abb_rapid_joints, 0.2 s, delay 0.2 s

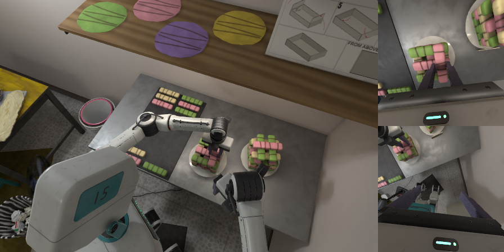R joints 140 36 -100 90 -49 109 -122, 384 -179 412, 0 0 -100, 0 -100 0, 128. L joints 84 13 -74 65 79 -101 79, 560 78 130, 0 0 -100, 49 -87 0, 36. Torso joints 338. Base. Camera 212 -228 1175, 28 42 -86, 80 -60 -3
T_ROB_R: MoveAbsJ [140.0,36.1,-100.4,90.2,-48.7,108.9,-122.5], vmax, fine, tool0;
T_ROB_R: g_MoveTo 128.0;
T_ROB_L: MoveAbsJ [84.3,12.9,-74.1,64.7,78.7,-100.9,79.1], vmax, fine, tool0;
T_ROB_L: g_MoveTo 35.8;
Set_torso [337.9];
Set_base [0.0,0.0,0.0];

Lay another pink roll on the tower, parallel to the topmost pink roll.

T_ROB_R: MoveAbsJ [139.7,36.6,-100.6,91.3,-49.0,108.2,-122.2], vmax, fine, tool0;
T_ROB_L: MoveAbsJ [86.0,22.9,-72.7,74.2,82.0,-104.3,74.7], vmax, fine, tool0;
Set_torso [343.5];
Set_base [-0.2,0.0,0.0];
